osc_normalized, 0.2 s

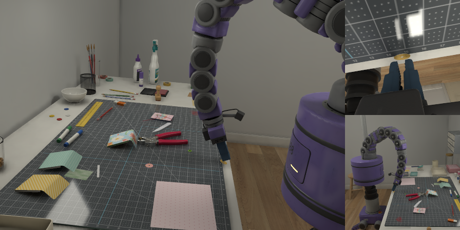R 310 -223 31, -41 -1 -91, 1 -100 0, 10. Base. Camera 436 741 524, 6 -93 -35, -99 -9 7

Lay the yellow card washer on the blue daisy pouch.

[-0.019, -0.006, -0.017, 0.002, -0.190, 0.004, 0.28, 0.000, 0.000, 0.000]
